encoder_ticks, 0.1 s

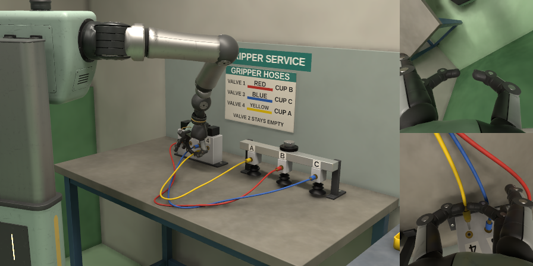R joints 84 62 -115 98 -48 -2 59, 508 -341 63, 13 18 -97, 41 89 22, 2, tips 0 -12 128, 23 78 145, 0 7 131, -23 78 145. L joints 97 88 -98 128 -82 0 64, 381 400 233, 10 -8 -99, -40 91 -12, 21, tips 0 20 129, 23 -101 130, 0 -19 131, -23 -103 129. Torso joints 877. Base. Camera -1256 -940 645, 92 30 -25, 31 -95 0
3003,2749,741,3158,1502,2022,2718,2,0,-12,128,23,78,145,0,7,131,-23,78,145,3157,3049,937,3503,1112,2051,2773,21,0,20,129,23,-101,130,0,-19,131,-23,-103,129,877,0,0,2048

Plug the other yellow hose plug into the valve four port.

3007,2747,743,3146,1496,2032,2711,0,0,-4,123,23,78,145,0,-7,121,-23,78,145,3157,3049,937,3502,1112,2051,2773,21,0,20,129,23,-103,129,0,-18,131,-23,-102,129,877,0,0,2048
